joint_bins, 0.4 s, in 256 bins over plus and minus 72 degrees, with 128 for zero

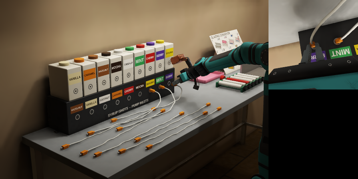R joints 36 -2 113 55 25 -67, 696 -360 86, 81 -16 -56, 19 98 0, 14. Camera -175 1549 700, 49 -82 -30, -86 -51 -2

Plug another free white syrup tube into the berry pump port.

127 131 125 127 127 130 18
